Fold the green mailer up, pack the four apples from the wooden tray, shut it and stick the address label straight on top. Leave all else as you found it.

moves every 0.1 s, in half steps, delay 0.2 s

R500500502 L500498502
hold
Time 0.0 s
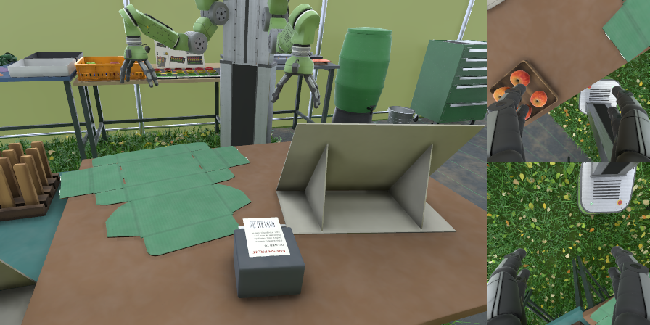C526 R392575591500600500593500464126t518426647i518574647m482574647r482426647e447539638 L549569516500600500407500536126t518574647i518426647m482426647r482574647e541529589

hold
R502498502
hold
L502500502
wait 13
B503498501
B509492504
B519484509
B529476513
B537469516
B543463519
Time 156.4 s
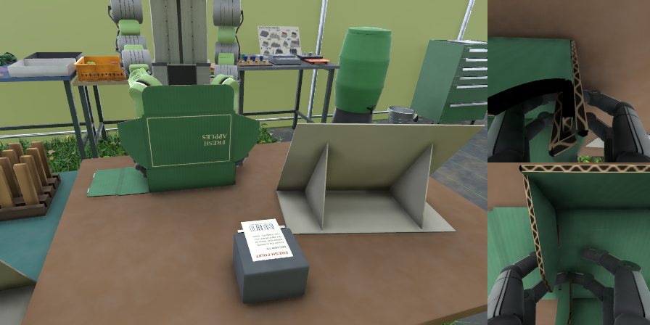C526 R438615460501600499597500525034t519476642i518526641m482507634r482492635e410547532 L494615472509592462597500523004t519509629i518488629m482488629r482509629e486564572

hold
L494498497
hold
Rt499483504i500510503m500490494r500511493
Rt499491503i500498501m500484489r500519488
Rt499500502i500486498m500476482r500526481
Rt499507500i500477494m500472477r500530475 L496498498496500499500t499492495i500513492m500513492r500486491
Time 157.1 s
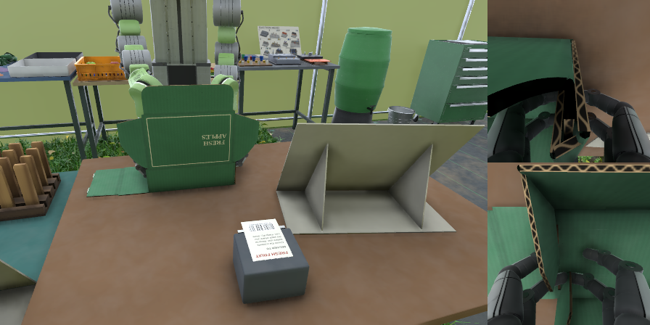C526 R439615460501600499597500525037t519476642i518529641m482506634r482492635e410547532 L494615472509592462597500523004t519509629i518488629m482488629r482509630e486563572

L494500499484500498500t499494496i500511494m500511494r500488493
Rt500504501i500486496r500529477 L494502501470500494500t500495497i500509496m500509495r500490494
Ri500497500 L494506501469500492500t500496498i500507497m500507496r500491494
Rt500501502i500502502 L494508501473500493500i500505498m500506496r500491494
Rt500498503i500506504m500475482r500526481 L494516501474500495500t500497499m500505497
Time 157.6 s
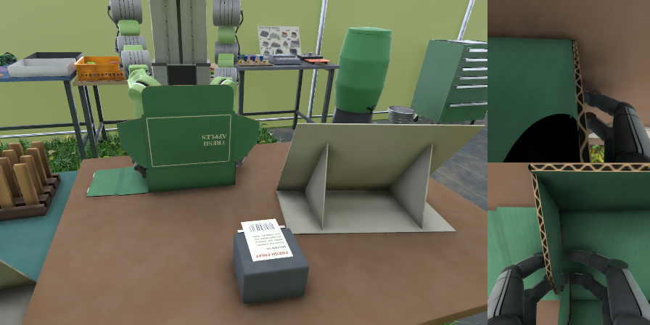C526 R437615460499600498597501526011t518481641i518507636m482506633r482493634e410547533 L494614471512586450597500523005t519510629i518489629m482489629r482509631e485568580

Rt500492504i500513505m500480486r500521486 L494520501476500495500i500504498m500504497r500492494
R501526506t500488505i500517505m500483490r500518489 L494526503481498494500i500505498m500505497r500492495
Rt500486505i500518504m500486492r500515491 L496530503483498494500r500492495
Rt500484505i500518504m500488493r500513492 Li500504498m500504497
Rt500484505i500518504m500489494r500512493 Lr500493495
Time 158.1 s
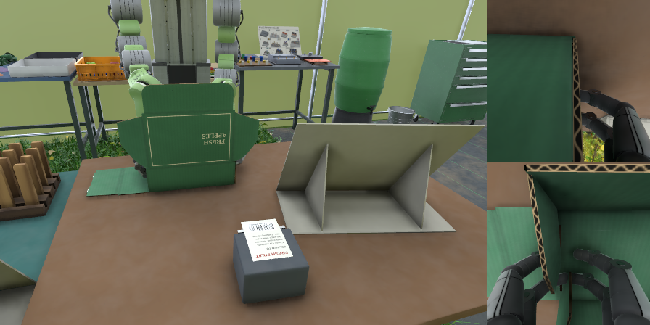C526 R438615460500600498597501526024t519477641i518517640m482506634r482493635e410547532 L494613471512581443598501522005t519510630i518489629m482489630r482510631e485569583

Rt500483505i500518504m500490494r500511493
Ri500518504m500491495r500511494 L495530505
Rt500483505i500517504m500492495r500510494 L495532505
Rt500482505i500517504r500510495 L495534505481498492500
L495536505
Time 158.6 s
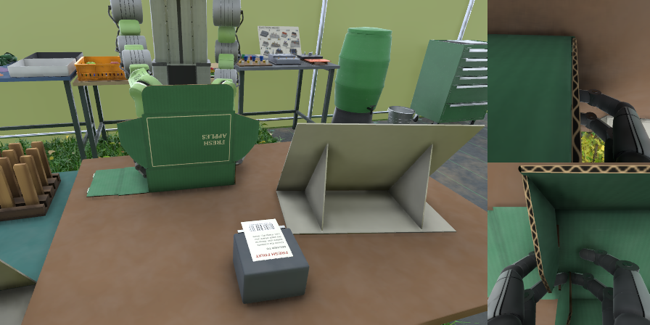C526 R438615460500600499597500525034t519475642i518525641m482506634r482492635e410547532 L494613471511581443598501522005t519510630i518489629m482489629r482510631e485569583

Rm500493496 L495538507
Rr500509495
Lm500504498
hold
hold
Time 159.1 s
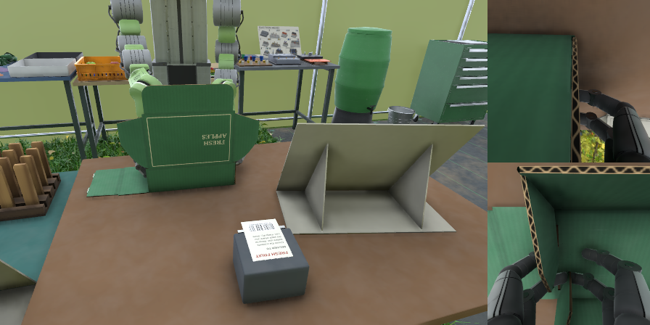C526 R439615460500600499597500525036t519475642i518527641m482506635r482491635e410546532 L493613471511580441598502521005t519510630i518489629m482489629r482510631e485570584

Rt499485504i500509503m500489493r500513492 L495542507483496492500
Rt499494503i500496501m500482487r500521486 L495544507481496492500
Rt499503501i500484497m500475480r500528479 L495546509481496492500
Rt500507500i500479494m500472476r500530475
R493530505
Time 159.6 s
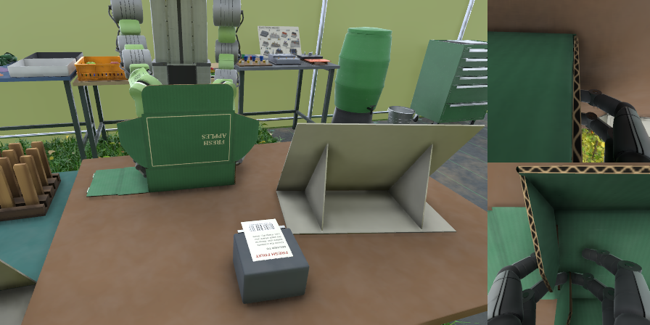C526 R439615460500600499597500525035t519476642i518527641m482506634r482492635e410546532 L493612470510579439598503521005t519511630i518490629m482489629r482511631e485570584

Ri500490497m500473478r500529477
Rt500502502i500499501
hold
R501528506 L497550510485494488500
Rt500496503i500508503m500477483r500524482 L497552510483494488500
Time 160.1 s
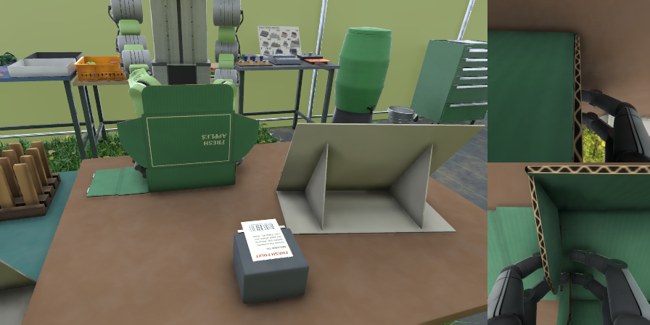C526 R437615460499600498597501526013t518480641i518508637m482506634r482493634e410547532 L493612470510579439598504521005t519512630i518490629m482490629r482512631e485570585

Rt500491505i500515505m500482488r500519487
Rt500487505i500519505m500485490r500516489
R499530506t500486505i500518504m500487492r500514491
Rt500485505i500518504m500489493r500513492
Rt500484505i500518504m500490494r500512493
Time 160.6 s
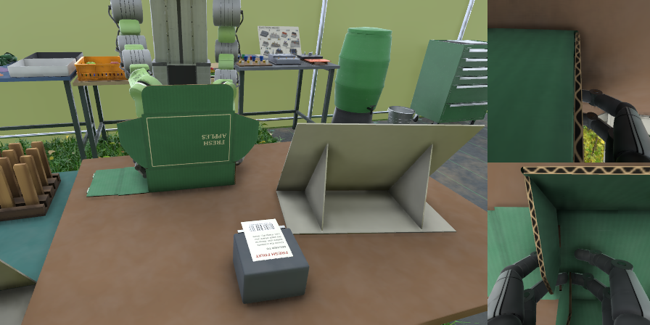C526 R438615460499600498597501526026t519476641i518518640m482506634r482492635e411547532 L493612470510577438598504521005t519512631i518490629m482490629r482512631e485570585

Rt500484505i500518504m500491495r500511494
Rt500484505i500517504
Rt500486505i500513504m500489494r500513493
Rt500489505i500508504m500487492r500515491 L497548512491496489500t500498499i500501499m500501499r500496498
Rt500490504i500506503m500486491r500516490 L497538512499496492500t500501500i500499500m500499500r500499500
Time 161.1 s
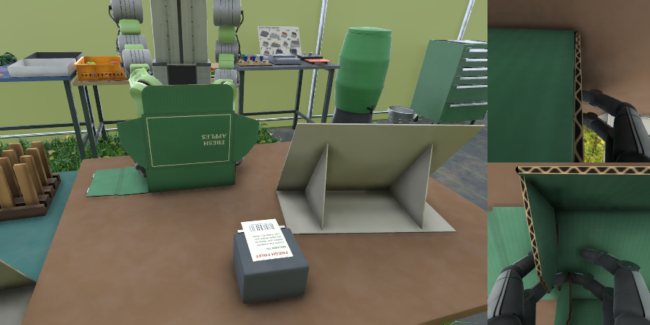C526 R438615460500600498597500525035t519474642i518525641m482506634r482492635e411547532 L493612470510577438598504521005t519512631i518490628m482490629r482512631e485570585

L499532510503494492500r500501500
Ri500506503 L497524506501494496500t500502500i500499500m500498500r500502500
R493530505t500488505i500508503m500488492r500514491 L496518503504496499500t500503500i500498500m500498500r500503500
R493528505t500486505i500510503m500489493r500513492 L496512501512496500500m500498500
Rt500485505i500512504m500490494r500512493 L498508498520496501500
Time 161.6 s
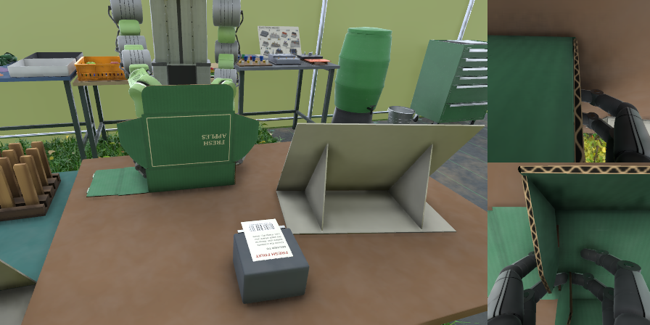C526 R438615460500600499597500525034t519475641i518525641m482506634r482492635e410547532 L493613471510583446598502521010t519514631i518488629m482488629r482514631e485569581

Rt500484505i500513504m500491495r500511494 L499504496526498503500
Rt500483505i500514504r500510494 L501500496524498503500i500499501r500501500
Rm500492496 Lm500499501r500501499
R493526507i500515504r500510495 Li500498501
Rt499482505r500509495 Lm500498501r500500499
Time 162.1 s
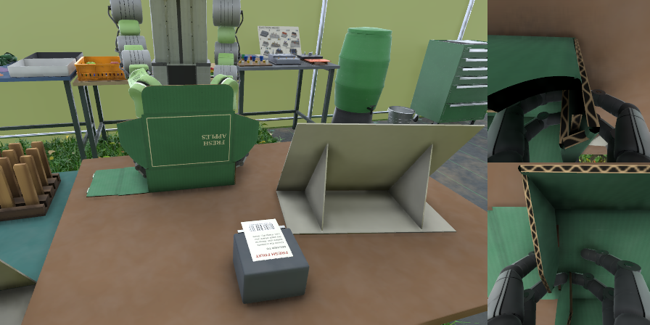C526 R438615460501600499597500525035t519475642i518526641m482506634r482492635e410547532 L493614472509592462597500523013t519516631i518486630m482486629r482515631e486563572

Ri500515504 Lm500499501
Rm500493496 Li500499501
L498502500
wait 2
L500504500
Rt500484504i500511503m500491494r500511493
Rt500492504i500500502m500484489r500519488
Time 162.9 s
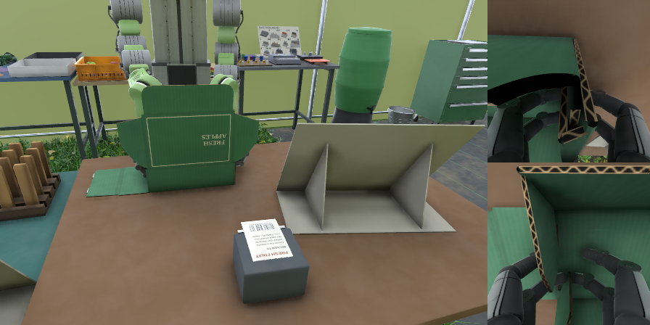C526 R438615460501600499597500525036t519475642i518527641m482506635r482492635e410547532 L493615472509592462597500523015t519516631i518485631m482485631r482515630e486563572

Rt500501502i500488498m500476482r500526481 L498502500
Rt500507501i500479495m500472477r500530476
Rt500507500i500479494
Ri500487496
Rt500499502i500501501m500474480r500526479
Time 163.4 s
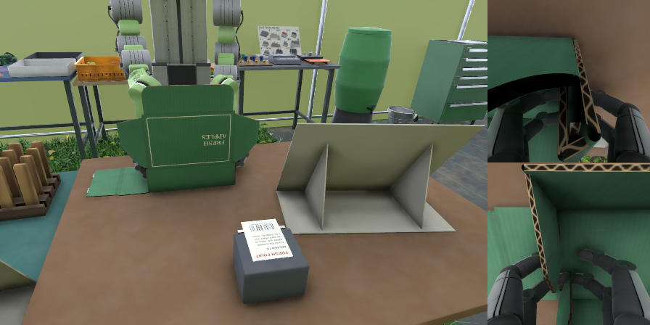C526 R437615460500600499597501526012t519481641i518509637m482506633r482493634e410547532 L493615471509592462597500523015t519516631i518484631m482485631r482515630e486563572

Rt500491504i500513505m500480486r500521485
R503524506t500486506i500521507m500485491r500516490 Lt500495500m500505500r500495500
Rt500484506i500521506m500487493r500514492 L500502500
Rt500483506i500519505m500488494r500512493 L498502500t500495500m500500499r500495500
Rt500483505i500518504m500490494r500511493 Lt500501500m500499499r500495500
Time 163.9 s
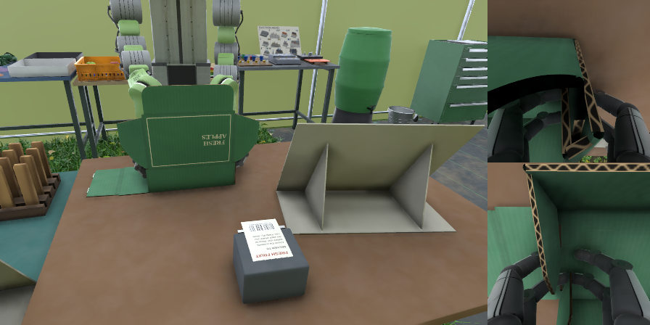C526 R438615460500600498597501526028t519476642i518520641m482506634r482493635e410547533 L493615472509592462597500523011t519512631i518484631m482487631r482512631e486563572

Ri500517504m500491495r500511494 Lt500498498i500506497m500507496r500495497
Rt499484505i500517504r500510494 Lt500493495i500513493m500515492r500489493
Rt499484505 Lt500489493i500518489m500520488r500483488
Rt499483505i500516504m500492496r500510495 Li500514492m500517490
Rr500509495
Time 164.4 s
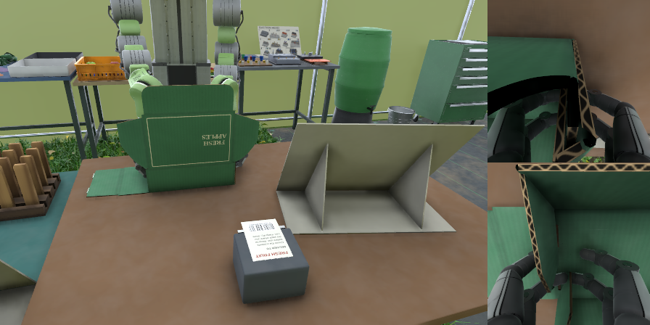C526 R438615460500600499597500525035t519475642i518525641m482506634r482492635e410547532 L493615472509592462597500523004t519510629i518489628m482490629r482510630e486564572

Ri500515504 L496500498494500499500t500493496i500510495m500513493r500487492
R493526507i500515503 L496502499480500495500t500495497i500508496m500511494r500489494
Rm500493496 L496504501469500492500i500506497m500510495r500490495
L496506501469500492500t500496498i500505498m500509495r500491495
Rt500483504i500511503m500491495r500511494 L496514503473500493500t499497499i500504498m500508495r500492495
R493528505t500490503i500499501m500485490r500517489 L496520501475498493500r500492494
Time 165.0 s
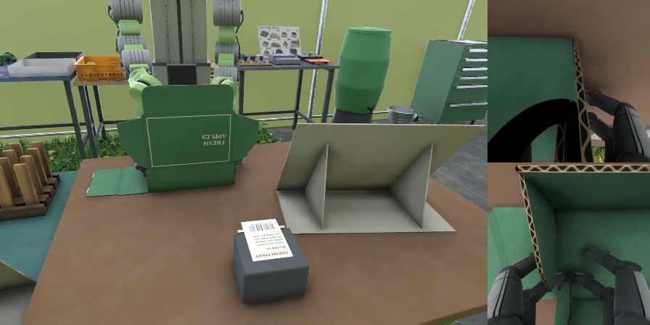C526 R439614460500600499597500525038t519475642i518529642m482507635r482492635e410546532 L493614471511586450597500523005t519510629i518489629m482489631r482510631e485568580

Rt500499501i500486498m500478483r500524482 L496526503477498493500m500507495r500493495
Rt500507500i500476494m500472477r500530476 L495532505479498493500t500497498
Rr500530476 L495534505r500494495
Ri500484496
Ri500496500 Lt500497498i500503498m500506496
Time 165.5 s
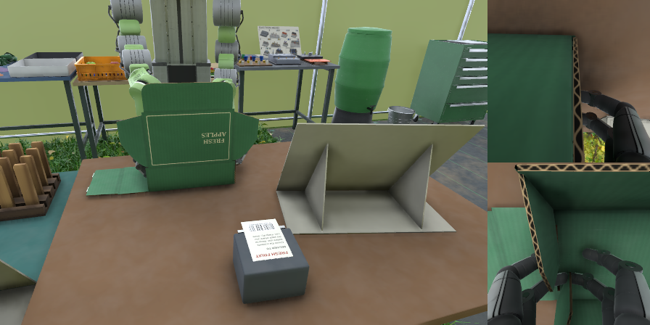C526 R438615460500600498597500525022t519478641i518516639m482506634r482493634e410547532 L493613471511581443598501522005t518511630i518489629m482490631r482511631e485569583

hold
R501524506t500500502i500504502m500474480r500527479
R501526506t500493504i500512504m500479485r500522485 L495536505483496492500
Rt500487505i500520506m500485490r500516490 L495538507481496492500
R501526506t500485505i500521505m500487492r500514491 L497540508479496491500
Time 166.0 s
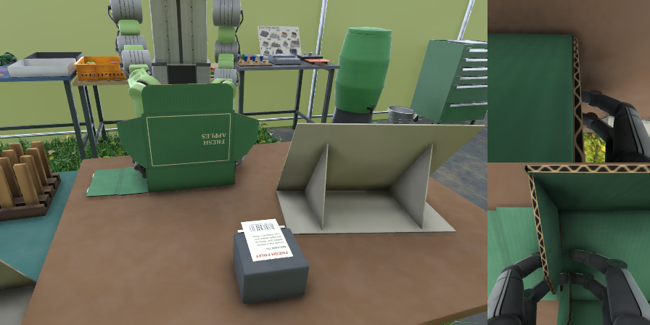C526 R437615460499600498597501526020t519478641i518514640m482506634r482493634e410547532 L493613471511581443598502521005t518511630i518490629m482490630r482511631e485569583

Rt500484505i500519504m500488493r500512492
Rt500484505i500519504m500490494r500511493 Lr500493496
Rt500484505i500518504m500491495r500511494
Ri500517504r500511494
hold
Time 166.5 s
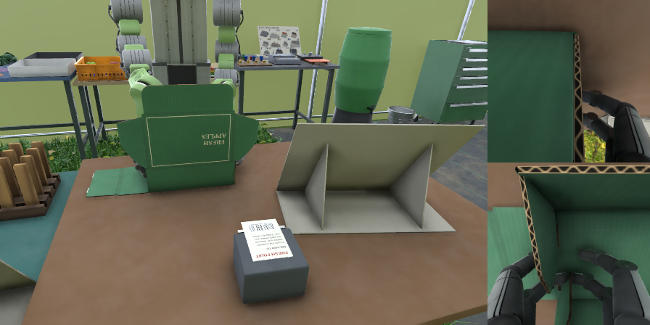C526 R438615460500600498597500526033t519474642i518523641m482506634r482492635e411547532 L493613470511580441598503521006t518512630i518490628m482490630r482511631e485569584

Rt500488505i500510504m500488493r500514492 L499548510483496490500
Rt500489504i500507503m500487492r500515491 L497548510481496490500
L498550512
Ri500509503m500488492r500514491
Rt500487505i500511504m500490494r500513493
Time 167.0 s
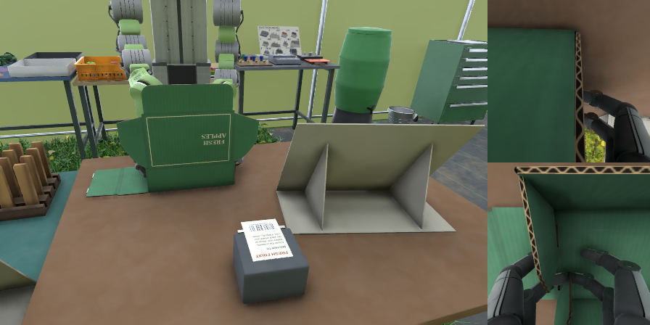C526 R438615460500600498597500525036t519474642i518525641m482506634r482492635e411546532 L493612470510578439598504521006t518512630i518490628m482491630r482512631e485570584

R493530505t500486505i500512504r500512493
R496526503t500492504i500507503m500495497r500507497
R498518502500500500500t500499500i500501500m500499499r500501499
R500514502i500500502m500501500r500499500
R498510500t500497499i500501503m500501499r500498499
R496508499t500496500i500503505m500502500r500498500
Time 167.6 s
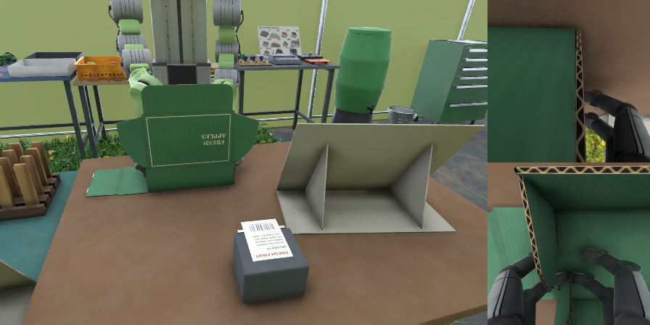C526 R439615460500600499597501525035t519474642i518525641m482507635r482491635e411546532 L493612470510578439598504521006t518513630i518491628m482491630r482512631e485570584

R492506499t500490496i500512495m500494496r500507495
R490510499500502500500t500491496i500506488m500495496r500507495
R488516497502504500500i500504489r500506496
R488512497502504500500i500496493r500504497
R490506497t500501499i500503502m500495497r500505497
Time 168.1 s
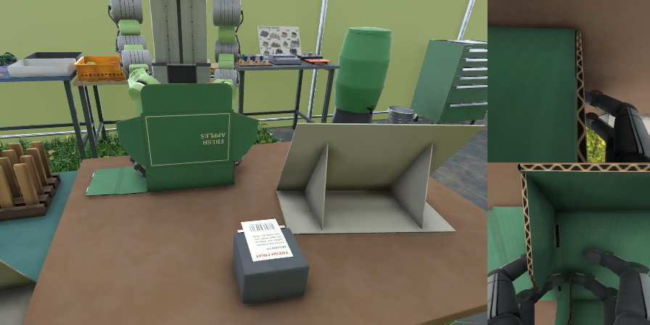C526 R437615460500600499597500524050t519464637i518529632m482507632r482492632e410547532 L493612470510578438598504520006t518512630i518491628m482491630r482512631e485570585

R490502497502502500500t500506499i500499502m500491495r500509495
Rt500504498i500496499m500507499r500493499
Rt500511494m500521498r500485497
Rm500523498r500483498
Rm500515499r500485499
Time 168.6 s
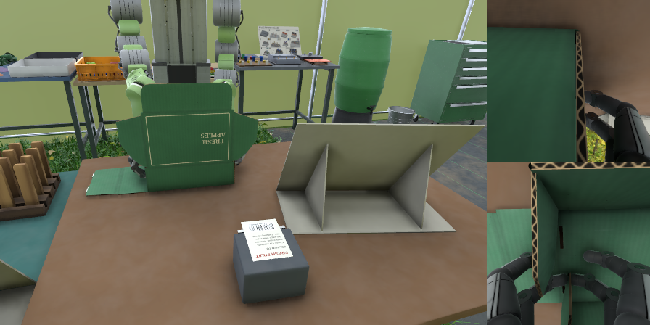C526 R436616460500600500597500523037t519472633i518525631m482517630r482484630e409546532 L493612470510578438598503520005t518512630i518490628m482490630r482512630e485570585

Rm500503500r500494501
Rr500499501
R499502496m500497501
R499504496
hold
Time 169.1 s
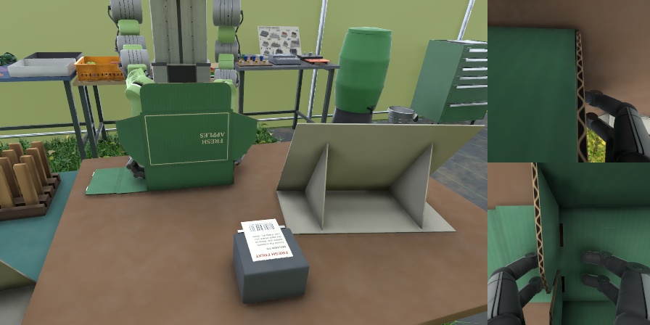C526 R436616460500600500597500523033t519476631i518524631m482525630r482475630e409546532 L492612470510578438598503520005t518512630i518490628m482490630r482511630e485570585

hold
hold
R496500501500502500500t500504500i500495500m500495500r500505500
R493500505
R493500505500502500500i500495500m500495500
Rt500503500i500495500m500495500r500505500
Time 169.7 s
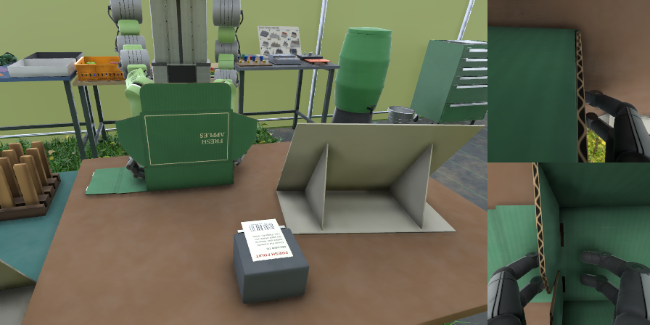C526 R435616460500600500598500522027t519479631i518521631m482521631r482479630e409547532 L492612470510578438598503520005t518512630i518490628m482490630r482511630e485570585

Ri500495500m500495500r500505500
Rt500503500i500495500m500495500r500505500
Rt500503500i500495500m500495500r500505500
Rt500504500i500495500m500495500r500505500
Rt500504500i500495500m500495500r500505500
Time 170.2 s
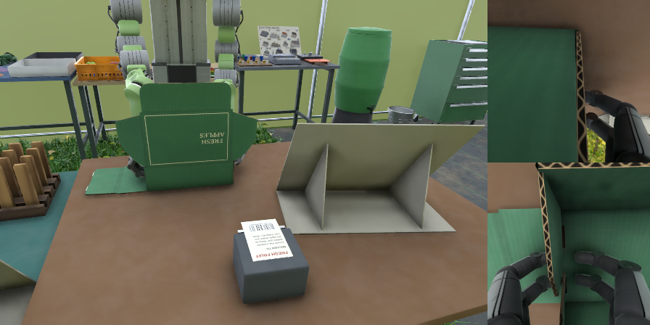C526 R435615461500600500598500521016t519482631i518515631m482514631r482485631e409547533 L492612470510578438598503520005t518512630i518490628m482490630r482511630e485570585

R500502498t500504500i500495500m500495500r500505500
R504506499t500504500i500495500m500495500r500505500
R508510499t500505500i500495500m500495500r500505500
R510510501t500505500i500495500m500495500r500505500
R512510502t500505500m500500499r500499500
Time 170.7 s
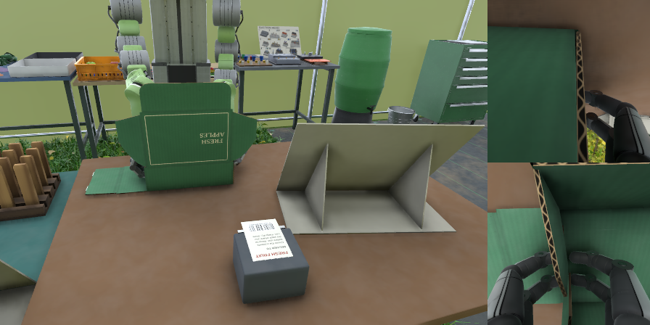C526 R436616461500600500598500521002t519489631i518507631m482507631r482491631e409547532 L492612470510578438598503520005t518512630i518490628m482490630r482511630e485570585

R510510501t499501498i500497498m500496498r500504498
R506510501t499504496i500493495m500492495r500509494
R504510501t500507494i500488491m500488492r500514491
Ri500489493
Ri500490494m500489494r500513493
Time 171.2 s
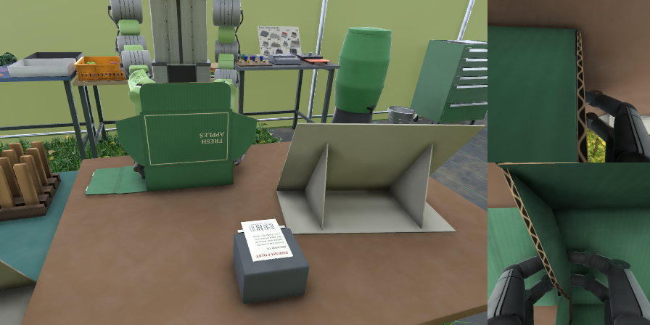C526 R438617461500600500598500521000t518490630i518505629m482506629r482492630e410547532 L492612470510578438598503520006t518512630i518490628m482490630r482511630e485570585

hold
R500504500t500508495i500489493m500488493r500515492 L502550512491494491500t500495497i500504498m500507496r500491495
R500502500t500509495i500487492m500486492r500516491 L499532508503496494500t500492495i500509495m500512493r500487492
R498498498500500500500t500509494m500486491r500516490 L498512504514498498500t500491494i500510494m500514491r500485490
Rm500485491 L496506503514498500500i500511494r500485491
R501494504 L497508510512498500500m500513493
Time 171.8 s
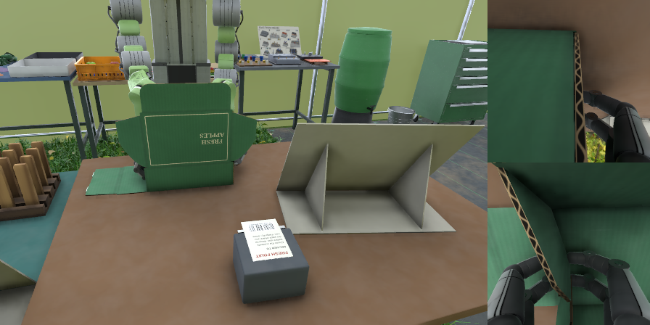C526 R437618461500600500598500521000t519491630i518505629m482506630r482492630e410547533 L492613470510583446598502520005t518511630i518490628m482490628r482512629e485568581

R507494521500502500500 L505508523508500499500
R516494536500504500500 L514508536504504499500t501491494i500511493
R522498551500504500500 L520508545502506498500
R525498556500506500500 L526508550502506498500
R526500552500506500500 L524510545502506500500
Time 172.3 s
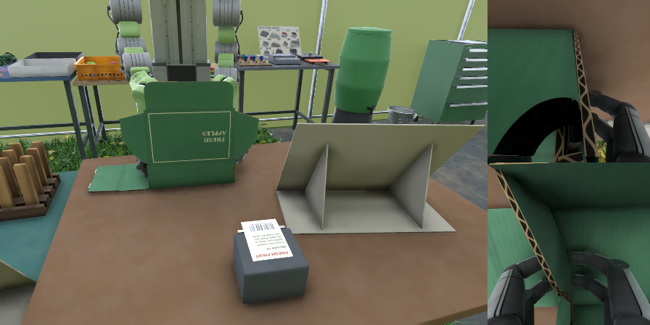C526 R440617467500600500598500519000t519491630i518504629m482506630r482492630e410550538 L495613475509586450598500519004t519511630i518490629m482490628r482512629e486568584

R521500543 L521510539
R513500526 L511508524
L502508512504502499500
Lt499491494i500512492m500513494
hold
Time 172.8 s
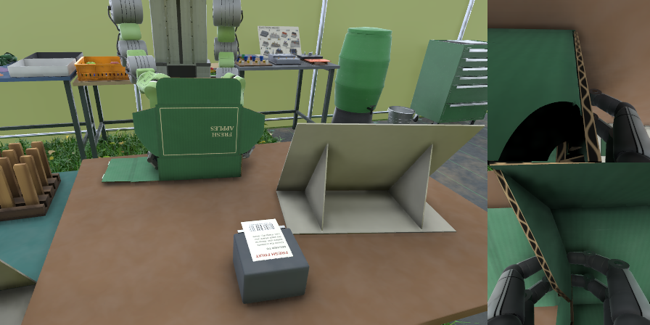C526 R444617475500600499599500517000t519491630i518504629m482506630r482492630e410553545 L499613482508586450599500516004t519511630i518490629m482490628r482512629e486569590

R502498502500502500500 B500501499
B501509494
Li500512491r500485493 B504523485
R504500501500500500500 B507536476
B508541472
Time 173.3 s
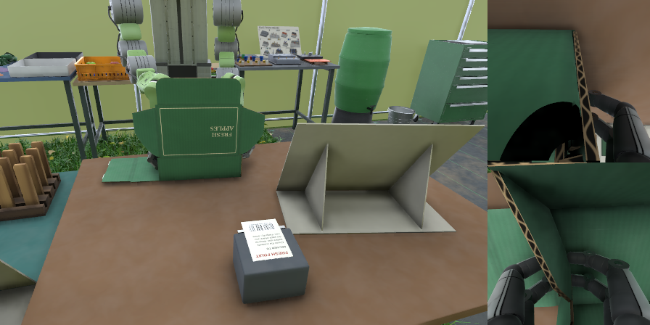C526 R444617476500600500599500514000t519491630i518505629m482506630r482492630e413553546 L499613482508586450599500514004t518511630i518490629m482491628r482512629e490569589

L508510501 B506537475
B504524484
hold
hold
hold
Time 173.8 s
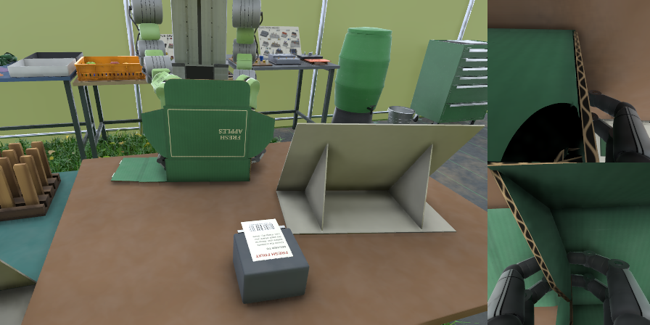C526 R452617474499600500600501507000t519491630i518505629m482506630r482492630e423553547 L507613476503586449600501507004t518511630i518490629m482490628r482512629e503569585

hold
hold
hold
Lt500491493i500512490m500512495
hold
